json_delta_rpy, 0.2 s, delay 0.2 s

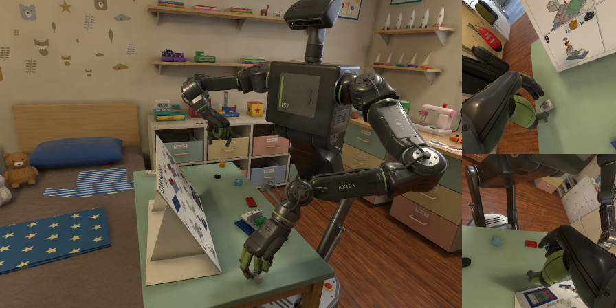R 292 -203 215, 0 0 -100, -53 85 0, 34, tips 15 13 125, 15 81 126, 6 44 75, -10 40 66, -21 39 60. L 529 219 38, -1 1 -100, -99 17 1, 32, tips 15 -23 125, 23 -70 125, 7 -71 125, -10 -41 66, -21 -39 60. Base. Camera 977 558 553, -66 -67 -35, -72 69 4

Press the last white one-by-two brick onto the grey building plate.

{"left": {"position": {"x": 0.1, "y": -0.3, "z": -4.4}, "grip": 0.26, "thumb": {"thumb_x": -0.3, "thumb_y": 3.8, "thumb_z": 0.5}, "little": {"little_x": -0.1, "little_y": 1.0, "little_z": 1.0}}}
